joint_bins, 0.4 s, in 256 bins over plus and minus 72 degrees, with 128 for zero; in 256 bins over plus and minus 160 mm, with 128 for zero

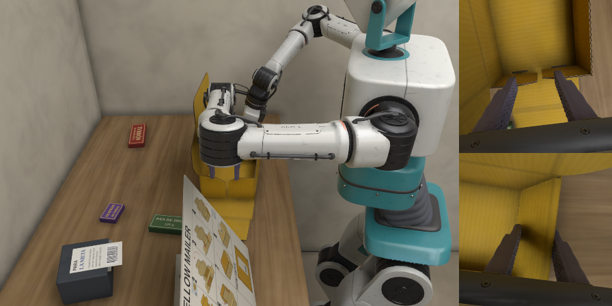R joints 97 46 -116 117 -115 61 -110, 478 -181 48, 34 4 -94, 16 -99 1, 44. L joints 93 22 -100 97 92 -77 -6, 447 41 90, 3 -8 -100, -98 -17 -1, 59. Torso joints 334. Base. Camera 110 992 804, 27 -80 -54, -95 -30 -3

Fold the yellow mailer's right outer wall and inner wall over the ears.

116 127 121 140 76 139 163 16 128 128 128 128 128 128 128 119 129 128 128 128
